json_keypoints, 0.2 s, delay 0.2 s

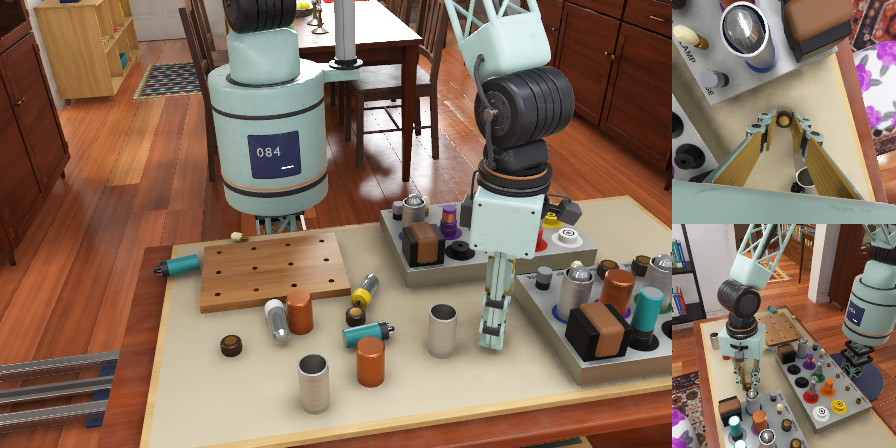R 842 277 39, 0 0 -100, 86 -51 0, 28. Base. Camera 1453 -40 617, -85 12 -52, 16 99 -3
{"arm": {"points": [841.5, 276.3, 158.7, 821.5, 288.9, 38.7, 862.5, 264.5, 38.8]}, "base": [0.0, 0.0, 0.000]}

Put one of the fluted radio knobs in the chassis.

{"arm": {"points": [834.8, 279.6, 190.0, 818.7, 289.8, 70.0, 851.8, 270.1, 70.1]}, "base": [0.0, 0.2, 0.000]}
